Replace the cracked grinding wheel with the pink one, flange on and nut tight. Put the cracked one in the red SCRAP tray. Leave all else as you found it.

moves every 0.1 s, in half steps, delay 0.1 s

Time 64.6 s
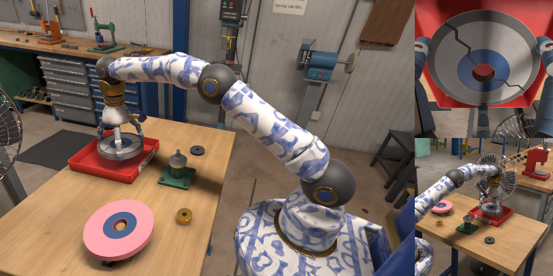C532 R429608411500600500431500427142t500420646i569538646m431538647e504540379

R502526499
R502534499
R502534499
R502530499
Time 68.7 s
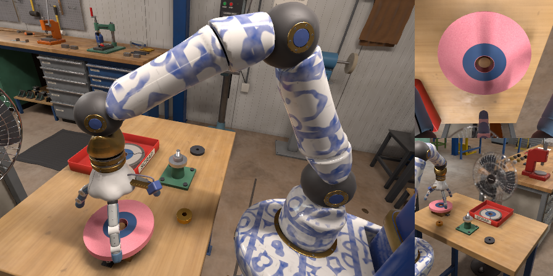C532 R454604333500600500431500427142t500402636i585548636m415549636e527508347

hold
hold
R497512500t500504504i496498504m506497505
R497526500t500509507i491495507m511494508
R499530498t500511508i490495508m512494509
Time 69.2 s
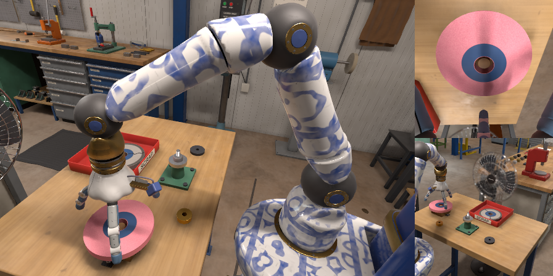C532 R453608333500600500431500427142t500408641i580546640m421545642e525509347

R500528500t500512508i489494508m512494507
R501520502t500510505i490495505m511494504
R500510500t500509502i489494503m505497502
Rt500507500i495498501m498501499
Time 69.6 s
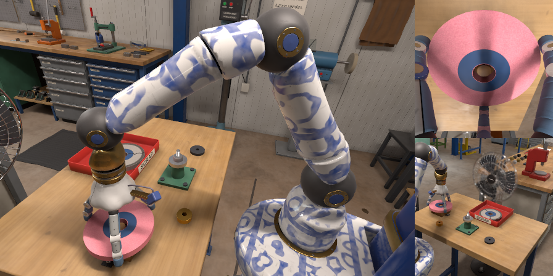C532 R453611333500600500431500427142t500419647i571541646m430541646e524510347

Rt500501500i494497503m511494504
R500500500t500513504i478487507m530483506
R500500500t500526506i460476506m546473504
Rt500531506i455475505m548473502
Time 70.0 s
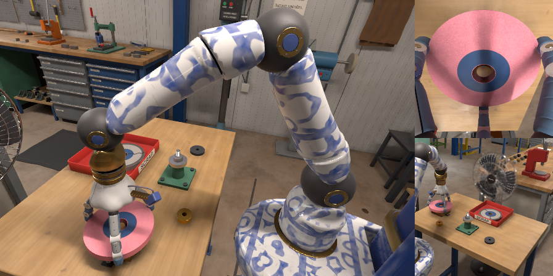C532 R453611333500600500431500427142t500420646i569539647m432539647e524510347

Rt500531505
Ri456477504
R500494500t500531505
R500484500
R500468500
R502454503
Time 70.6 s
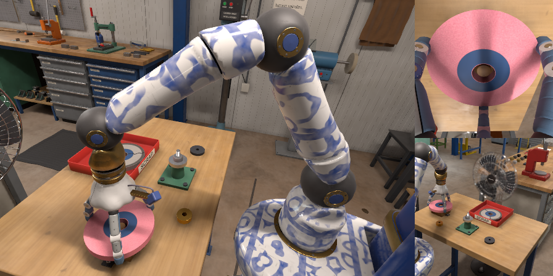C532 R453610333500600500431500427142t500420647i569539647m432539647e525510347

R506440515
R514432532
R525440556
R535450576
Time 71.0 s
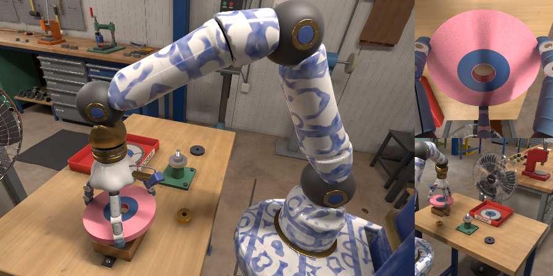C532 R456597338500600500431500427142t500420647i569539647m432539647e533505349

R539460588
R541468592
R541478592
R542482593
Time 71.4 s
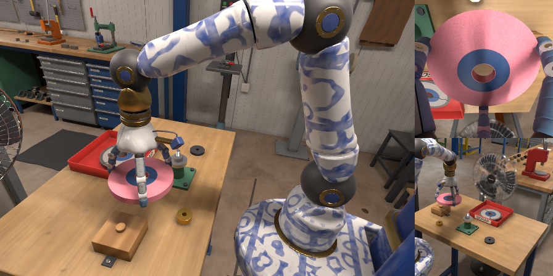C532 R464590357500600500431500427142t500420647i569539647m432539647e543501353

R542488593
R542492593
R540496590t500531505i456478504
R537500582
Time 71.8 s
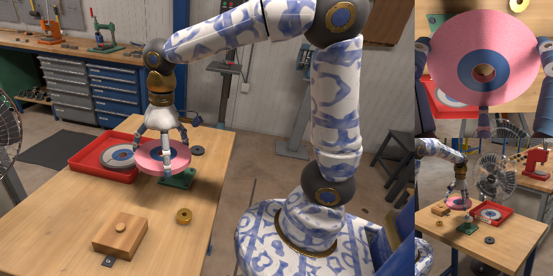C532 R474588378500600499431500427142t500420647i569539647m432539647e548500355

R529510566
R518518544
R508532521
R504542505
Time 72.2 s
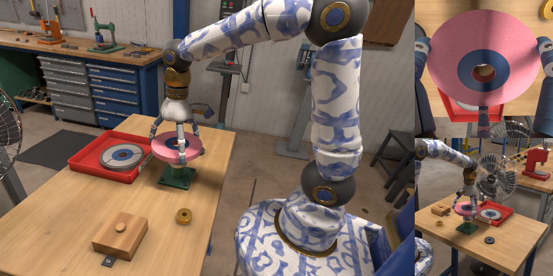C532 R479592391500600500431500427142t500420647i569539647m432539647e548501358

R502528499
R502506499
hold
hold
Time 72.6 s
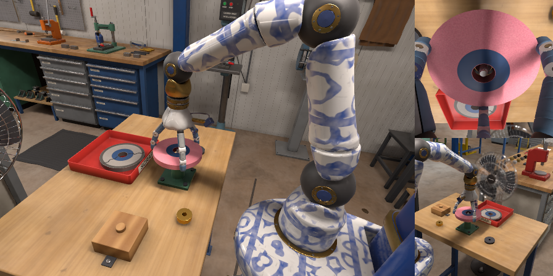C532 R480598391500600500431500427142t500420647i569539647m432539647e546501359

R500496500
R498500501
R498504501
R498506501
R500506500
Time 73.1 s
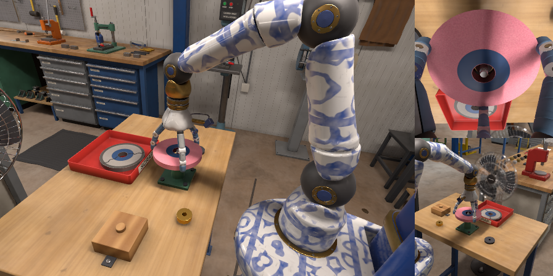C532 R479599391501600500431500427142t500420647i569539647m432539647e546501359

R500506500
R500506500
R500506500
R500506500
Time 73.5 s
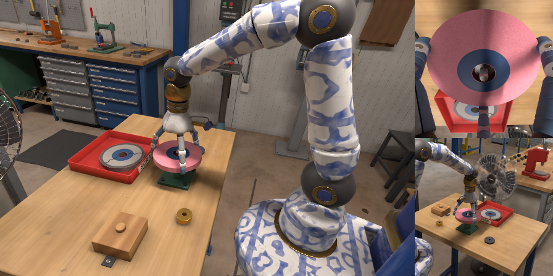C532 R480601391501600500431500427142t500420647i569539647m432539647e545502360

R500508500t499532505i457479504
R500506500
R500502500
hold
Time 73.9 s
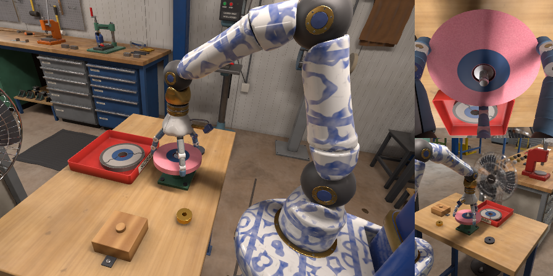C532 R480603391501600500431501427142t500420647i569539647m432539647e544502360

hold
R500496500
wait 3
R500502500t500519505i474487506m528484505
Rt500503501i496498502m505497502
R500502500t500499500i501500500m499500500
R500500500t500499500i501501500m499501500
R500488500t500499500i500501500m499501501
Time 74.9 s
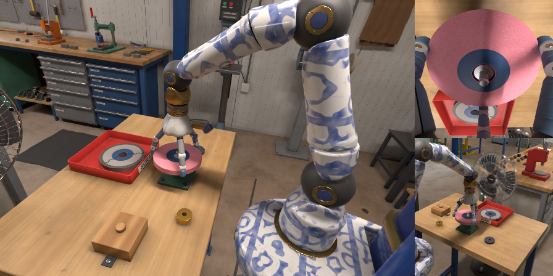C532 R480603391501600500431500427142t500418646i571540646m430540646e544502360

R500470500t500499500i501501500m499501501
R500448500t500493497i505504496m494503497
R500438500m494503496
R500458500t500495497
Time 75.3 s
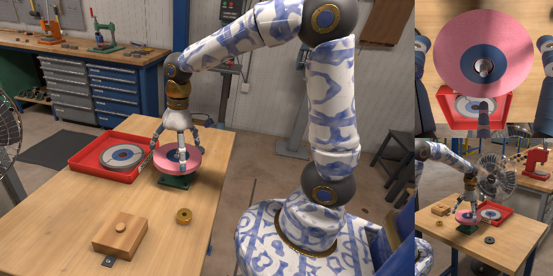C532 R480594391500600500431500427142t500414645i574542645m426542645e548500358

R500486500i502501499m498502498
hold
hold
hold
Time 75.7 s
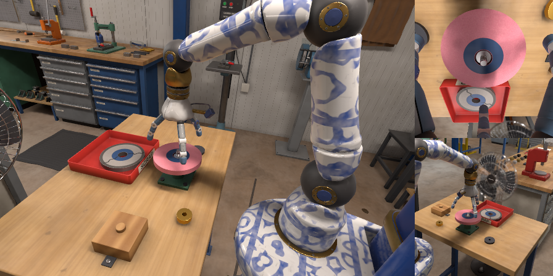C532 R480591391501600500431500427142t500410642i577544643m423544643e548500358

hold
hold
R498500501
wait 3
R510498527t500509504i495497503m504497503
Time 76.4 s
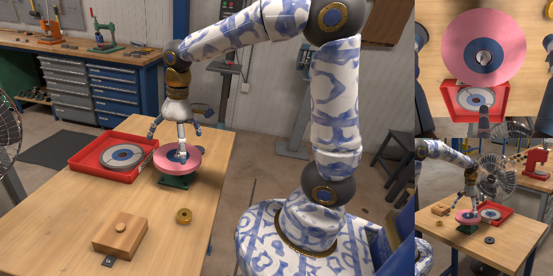C532 R479591391501600500431500427142t500410642i577544643m423544643e548500358

R522496556t500515504i490494504m509495504
R529494576i490494503m510494503
R534494585t500506501i492495502m509495502
R536496591501500502500i491495500m509495500
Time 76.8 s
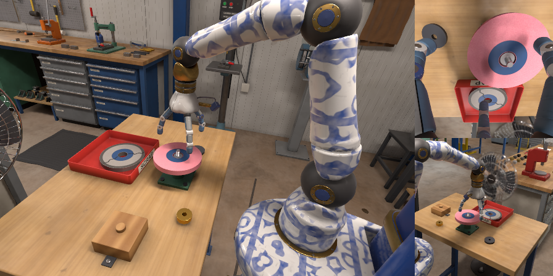C532 R485590406501600500431500427137t500425647i566538646m433538646e548501362

R536498591i489494500m511494500
R534504585t500503500i490494500m510494500
R530514577t500508500i490494500m511494500
R522528556t500511500i495497500m505497500
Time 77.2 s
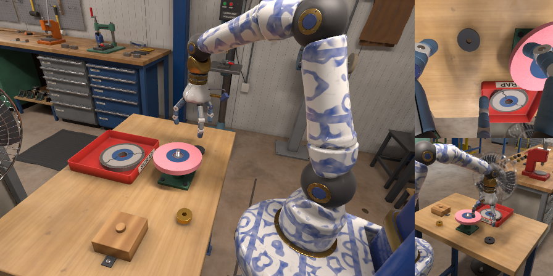C532 R493591425500600500431500427116t500428647i555531647m445532646e546503369

R512542533t500510500i496498500m505497500
R506560515t500509500i496498500m504498500
R504576505t500508500
R500572500t500501500i494496500m506496500
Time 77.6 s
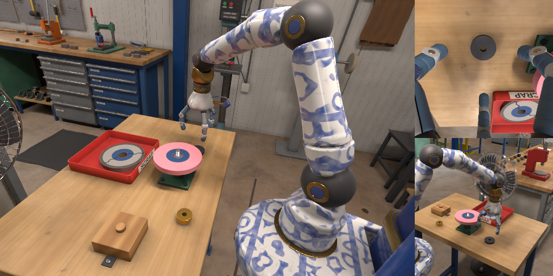C532 R495606430500600500431500427099t500441647i549528647m451528646e543506375

R500558500t500511500i481489498m519489498
R500532500t500501500i501500500m499500500
Rt500502499i505503500m495503500
Rt500498500
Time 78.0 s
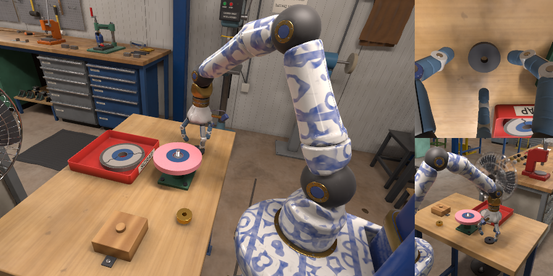C532 R495612430500600500431500427089t500444647i544525647m456525647e541508377

hold
R500502500t500503500i497498500m503498500
R500518500t500508500i491495500m509495500
R502532499t500512500i489494500m511494500
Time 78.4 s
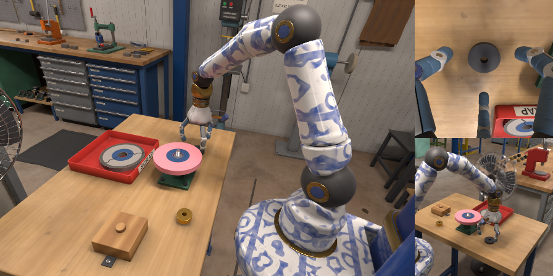C532 R495614430500600500431500427088t500447647i545526647m455526646e540509378

R502536499t500512500i489494500m511494500
R500534500t500511500i490494500m510494500
R500524500t500512500i490494500m510494500
R500514500i493496500m506496500
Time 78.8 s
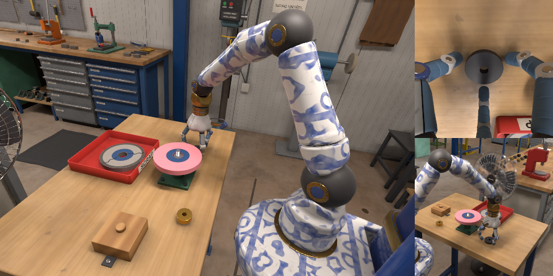C532 R495621430500600500431500427059t500462647i533519647m468519646e538511380

Rt500508498i490494497m510494497
Rt500517494i477487491m523487491
Rt500527489i466481482m534481482
Rt500528488i465480481m535481481
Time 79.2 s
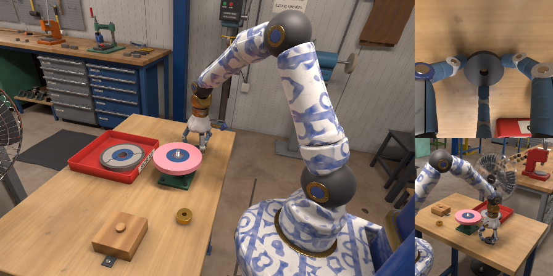C532 R495621430500600500431500427052t500466646i530517646m471517646e538511380

Rm534481481
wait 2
R500498500t500526489i466481481
R499488498
R496456495
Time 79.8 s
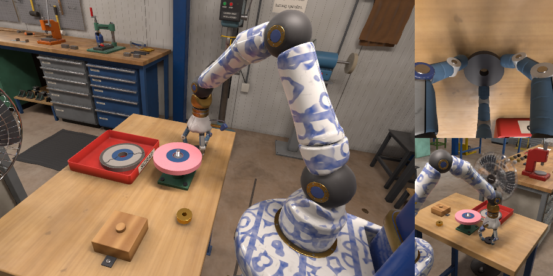C532 R495621430500600500431500427051t500467646i530516646m471517646e538510380

R496424491
R492408476
R484404459
R478410441
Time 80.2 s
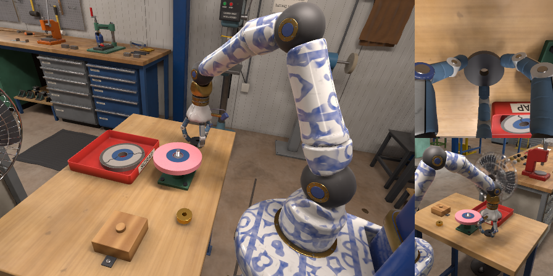C532 R493605426500600501431500427051t500467646i530516646m472517646e544505371

R474420429
R469436418
R464452409
R464472405
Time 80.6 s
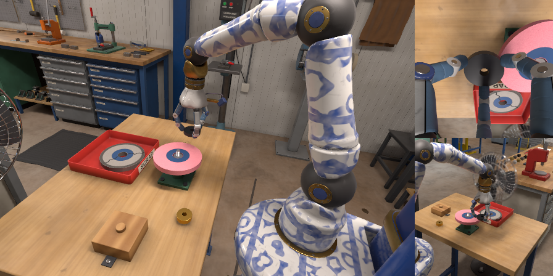C532 R486588407500600501431501427051t500467646i530516646m472517646e549501361

R466490411
R475512434
R485530456
R493528480i465482481m532479481
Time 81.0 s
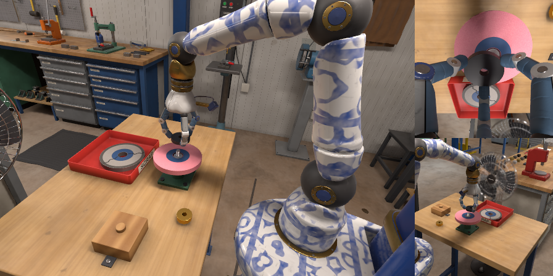C532 R480590392500600501431501427051t500467646i530516646m472517646e549500357

R498516494
R500506500
hold
hold
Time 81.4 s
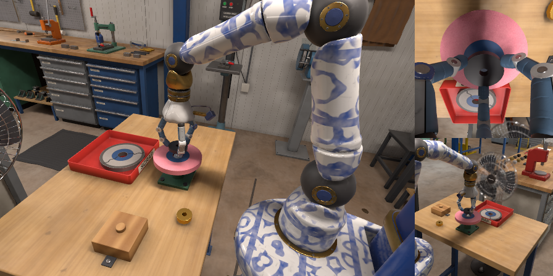C532 R480592391500600500431500427051t500467646i529517646m471516646e548500358

hold
R500500500
R502506499
R502508499
R500508500
